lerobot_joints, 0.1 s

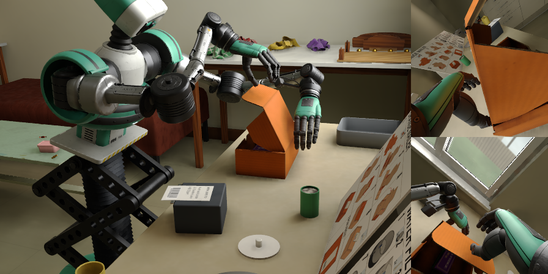R joints 101 4 -67 106 35 -107 75, 501 122 1001, 27 4 -96, 96 10 28, 40, tips 15 20 124, 21 75 125, 4 74 125, -13 75 122, -28 77 109. L joints 67 36 -36 76 92 -85 -60, 602 163 804, 1 -14 -99, -11 98 -14, 84, tips 15 2 124, 21 -96 125, 4 -97 125, -13 -96 122, -28 -97 106. Torso joints 137. Base. Camera 898 -1151 1311, -40 85 -34, 91 41 -6
{"right_j1.pos": 101.4, "right_j2.pos": 3.7, "right_j3.pos": -66.9, "right_j4.pos": 105.6, "right_j5.pos": 35.5, "right_j6.pos": -107.4, "right_j7.pos": 74.7, "right_grip.pos": 41, "right_thumb_x.pos": 15.3, "right_thumb_y.pos": 19.9, "right_thumb_z.pos": 123.7, "right_index_x.pos": 20.7, "right_index_y.pos": 74.6, "right_index_z.pos": 124.9, "right_middle_x.pos": 3.7, "right_middle_y.pos": 74.1, "right_middle_z.pos": 124.9, "right_ring_x.pos": -12.5, "right_ring_y.pos": 74.6, "right_ring_z.pos": 121.5, "right_little_x.pos": -27.8, "right_little_y.pos": 77.1, "right_little_z.pos": 109.4, "left_j1.pos": 67.4, "left_j2.pos": 36.1, "left_j3.pos": -36.2, "left_j4.pos": 75.9, "left_j5.pos": 92.4, "left_j6.pos": -84.8, "left_j7.pos": -60.0, "left_grip.pos": 87, "left_thumb_x.pos": 15.4, "left_thumb_y.pos": 2.3, "left_thumb_z.pos": 124.3, "left_index_x.pos": 20.9, "left_index_y.pos": -96.4, "left_index_z.pos": 125.0, "left_middle_x.pos": 3.8, "left_middle_y.pos": -96.7, "left_middle_z.pos": 125.2, "left_ring_x.pos": -12.8, "left_ring_y.pos": -96.4, "left_ring_z.pos": 121.6, "left_little_x.pos": -28.2, "left_little_y.pos": -97.0, "left_little_z.pos": 105.8, "t1.pos": 136.8, "forward.pos": 0.0, "left.pos": 0.0, "turn_left.pos": 0.0}

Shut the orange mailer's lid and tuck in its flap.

{"right_j1.pos": 103.0, "right_j2.pos": 2.0, "right_j3.pos": -68.0, "right_j4.pos": 102.9, "right_j5.pos": 36.7, "right_j6.pos": -108.7, "right_j7.pos": 76.9, "right_grip.pos": 41, "right_thumb_x.pos": 15.4, "right_thumb_y.pos": 19.6, "right_thumb_z.pos": 123.8, "right_index_x.pos": 20.7, "right_index_y.pos": 74.7, "right_index_z.pos": 124.9, "right_middle_x.pos": 3.7, "right_middle_y.pos": 74.1, "right_middle_z.pos": 125.0, "right_ring_x.pos": -12.6, "right_ring_y.pos": 74.4, "right_ring_z.pos": 121.5, "right_little_x.pos": -27.7, "right_little_y.pos": 77.0, "right_little_z.pos": 109.4, "left_j1.pos": 66.6, "left_j2.pos": 36.7, "left_j3.pos": -36.0, "left_j4.pos": 77.3, "left_j5.pos": 92.6, "left_j6.pos": -84.4, "left_j7.pos": -59.5, "left_grip.pos": 87, "left_thumb_x.pos": 15.7, "left_thumb_y.pos": 2.2, "left_thumb_z.pos": 123.9, "left_index_x.pos": 20.9, "left_index_y.pos": -95.4, "left_index_z.pos": 125.6, "left_middle_x.pos": 3.9, "left_middle_y.pos": -97.1, "left_middle_z.pos": 125.2, "left_ring_x.pos": -12.7, "left_ring_y.pos": -96.6, "left_ring_z.pos": 121.6, "left_little_x.pos": -28.1, "left_little_y.pos": -97.1, "left_little_z.pos": 105.7, "t1.pos": 137.6, "forward.pos": 0.1, "left.pos": -0.1, "turn_left.pos": 0.0}
